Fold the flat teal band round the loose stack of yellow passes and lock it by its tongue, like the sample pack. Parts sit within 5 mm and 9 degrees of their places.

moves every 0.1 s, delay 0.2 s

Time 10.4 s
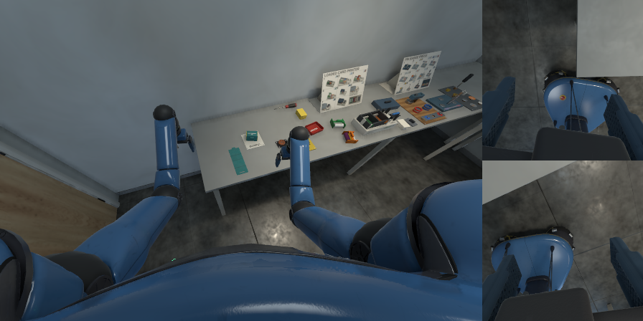C557 R561686368500600500600500509094e554644290 L427665377500600500600500509094e436631301

hold
B501498501
B504494505
B507489510
B511484515
B515478519
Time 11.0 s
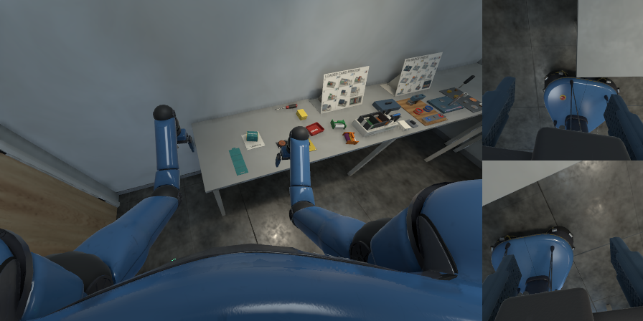C556 R561686369500600500600500509094e555644290 L427665377500600500600500509094e437631302

B519473523
B522469527
L501500501 B524465531
B527461535
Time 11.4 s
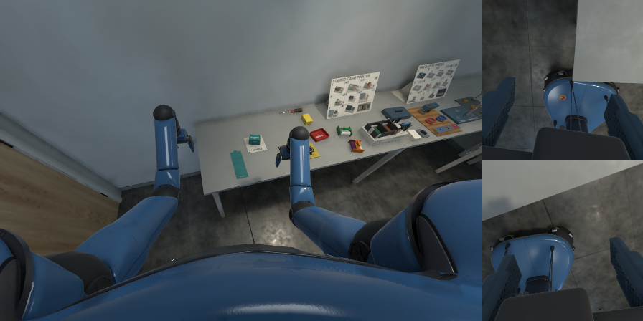C556 R561686369500600500600500509094e555644291 L427665377500600500600500509094e437631302

B529458538
B531456540
B533454541
B535452543
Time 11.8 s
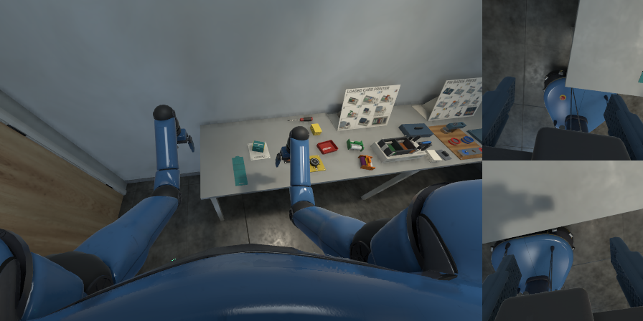C556 R561686369500600500600500509094e553644288 L427665377500600500600500509094e435631301

B535451544
B535451544
B534452543
B533453542
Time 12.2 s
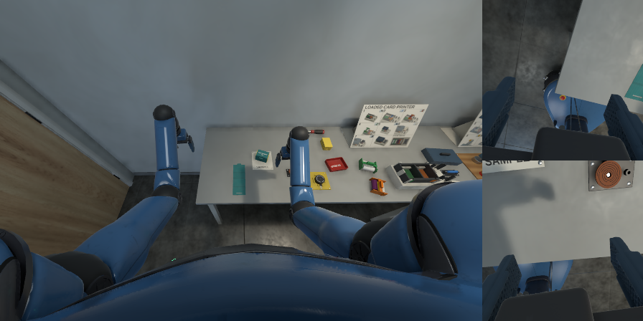C557 R560686368500600500600500509094e552644287 L427665377500600500600500509094e435631300

B533454541
R499499499 B531456540
B529459537
B526462534
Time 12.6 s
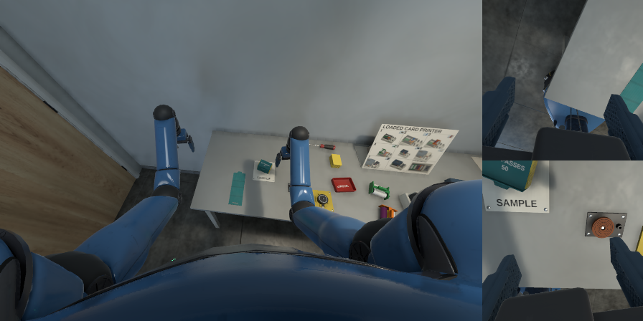C556 R560686368500600500600500509094e552644288 L427665377500600500600500509094e435631301

B524466530
B521470526
B517475522
B513480519
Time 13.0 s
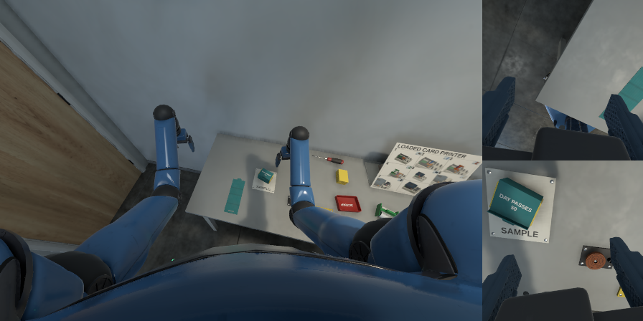C557 R560687368500600500600500509094e553644290 L427665377500600500600500509094e436631301

B510485514
B507490509
B503495504
hold
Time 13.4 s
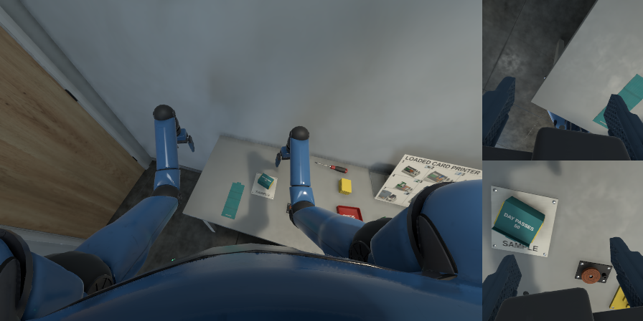C557 R560687368500600500600500509094e553644289 L427665377500600500600500509094e436631301

hold
hold
hold
hold
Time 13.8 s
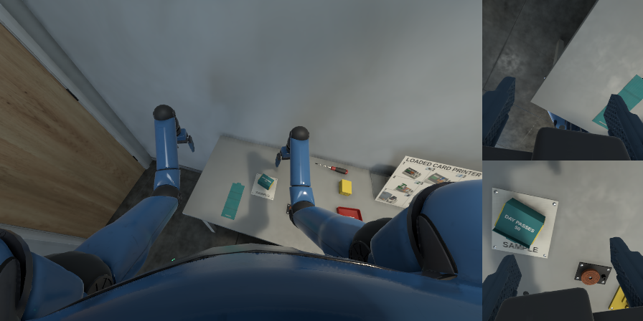C557 R561686368500600500600500509094e554644290 L427665377500600500600500509094e436631302

R509502499501501500482 L507504496501501500500
R520503495502502500500 L514510490502503500500
R535504490505504500500 L525518480503505500500
R548506487507506499500 L535524473504506500500
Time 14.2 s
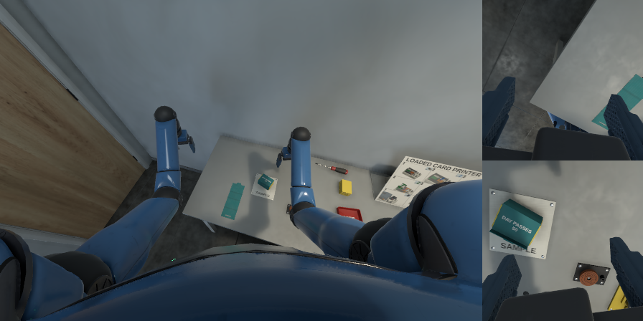C557 R563687367500600501600500508094e555644289 L429667375500600501600500507094e437632300

R556507485507507499500 L541527470504507499500
R557507486507507499500 L541528469505508499500
R558508487508507499500 L541529469505508499500
R558509486508507498500 L541530470504507499500
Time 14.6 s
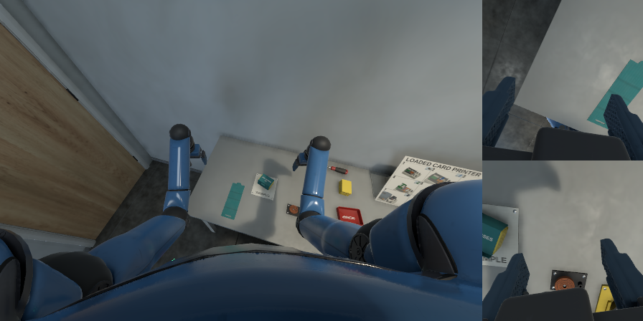C556 R585690362501599511600499498076e559647283 L444677364501600507600499497094e443642286

R557508486507507498500 L541530470505507499500
R557508486507507499500 L541529470505508499500
R558508486508507499500 L541528470505508499500
R559507486508507498500 L540528470505507499500
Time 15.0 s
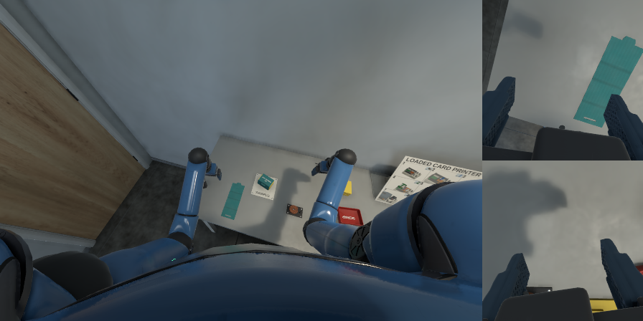C557 R610694356504598522599499488076e564648276 L462691350503599514599499486094e447649267

R559507486507507498500 L540528470504507499500
R557507486507507499500 L538526472504507499500
R556507487507507499500 L528520480503506499500
R553506488507507498500 L517513487502504499500
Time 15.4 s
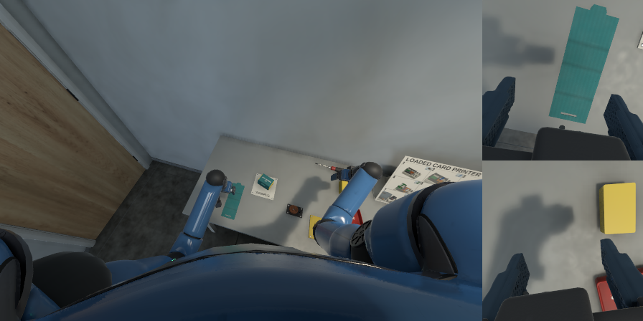C556 R633697350508595531598499478076e572647275 L478702339505598520597500476094e446651252

R540504491505505498500 L508506494
R525503494503503499500
R511501498
hold
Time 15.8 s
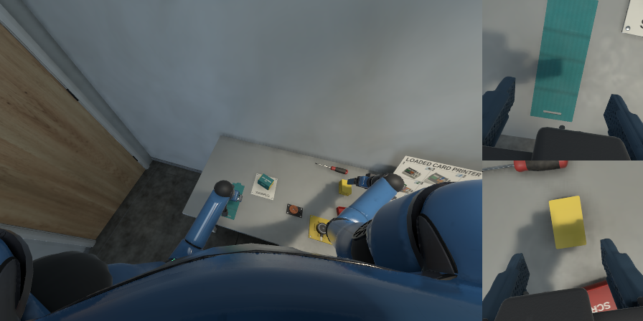C557 R656700344513591539595500469076e581644275 L486708332507597523595500470094e445652247

hold
R500500500500501500500
R500500500
hold
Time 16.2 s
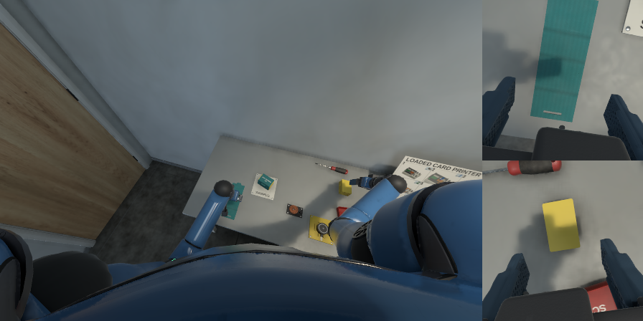C557 R658700344513591540595500468076e584643276 L486708332507597523595500470094e445652247

R500500500 L501500500
R500504500e500505500 L500505500e500505500
R500512500e500513500 L500512500e500512500
R500519500e500519500 L500519500e500519500
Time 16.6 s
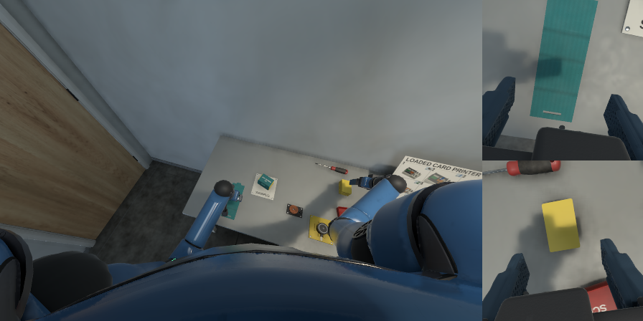C557 R658700344513591540595500467076e583643276 L487708332508597523595500470094e445651247

R500524500e500521500 L500524500e500521500
R500526500e500521500 L500526500e500521500
R500523500e500521500 L500523500e500520500
R500519500e500521500 L500519500e500520500
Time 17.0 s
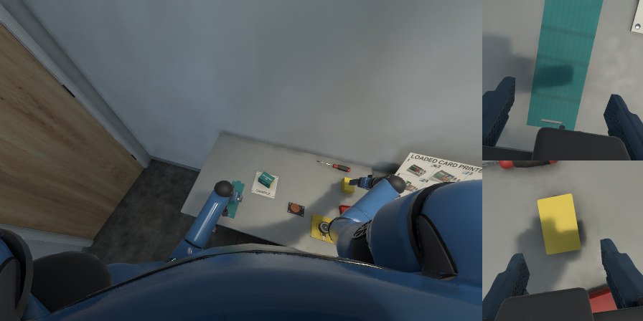C557 R658701344513591540595500467076e584642276 L487709332507597523595500470094e445650247

R500518500e500521500 L500518500e500520500
R499515499e499521499 L499515499e500520500
R499508499e499515499 L499508499e500514500
R500502500 L500502500
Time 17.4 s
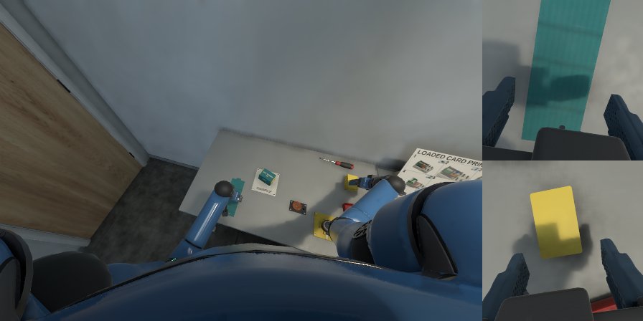C557 R658701344513591540595500467076e584642276 L487709332507597523595500470094e445650248

hold
hold
hold
R502502507 L500509503492500503500
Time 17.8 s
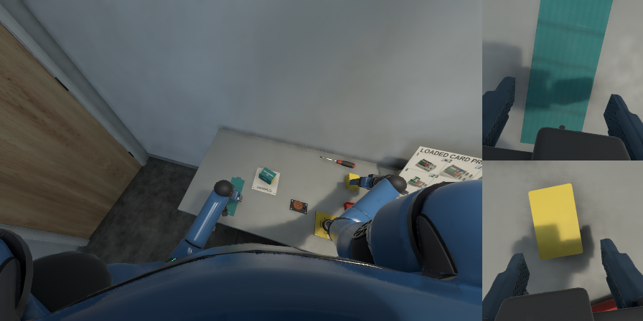C557 R658700344513591540595500467076e583643276 L486708332507597523595500470094e445652247

R504505516 L501517506485500505500
R505509524 L502519508485500505500
R506512526500499499500 L501519506487501504500
R504514517 L500514502
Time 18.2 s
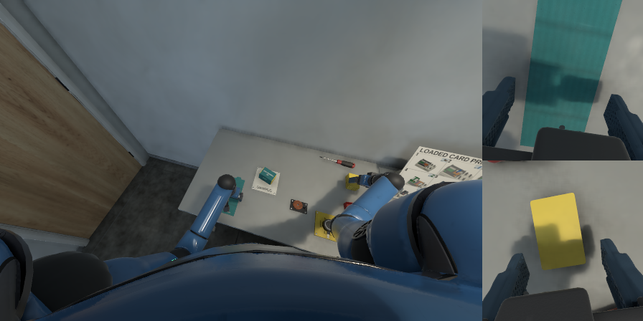C556 R659701349513591540595500467076e586641278 L487713334503600509595500470094e449651255

R501515506 L500508500498500501500
R499512501 L500504498
R500509499
R500506500
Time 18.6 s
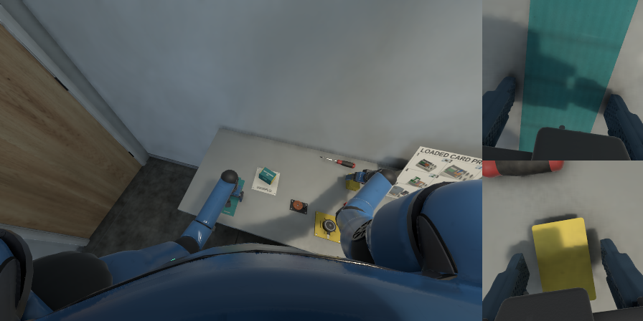C557 R660708354514591540595500468076e590637283 L487718335500600500595500469094e452649263

hold
hold
hold
R500499499500500500468 L499503499500500500484
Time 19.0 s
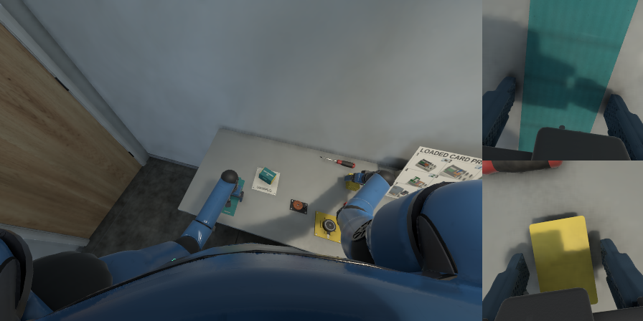C557 R660710355514591540595500468076e590637284 L487718335500600500595500469094e453649263

hold
hold
hold
hold
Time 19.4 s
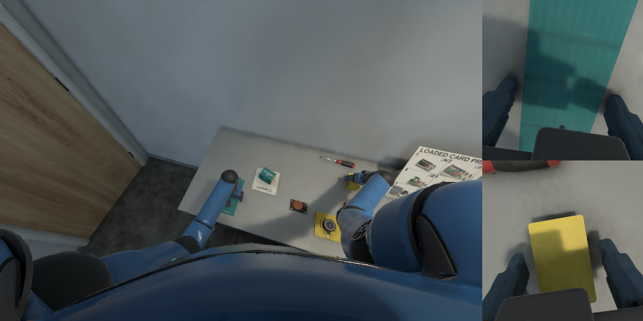C556 R660710355514591540595500468076e590637284 L487718335500600500595500470094e453649264

L499503499
R500499501 L499502499501500500497
R500493501 L499500499505500499500
R499485501 L499496499511500497500
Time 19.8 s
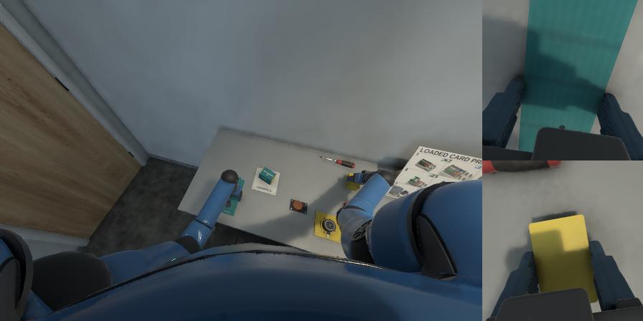C556 R660710355514591540595500468053e590637284 L487718335500600500595500470079e453649264

R496473499500499500500 L499493498519500494500
R491464498501497500500 L498491497526500492500
R480464497501494500500 L498490495530500491500
R468472496500490500500 L498489494532500491500
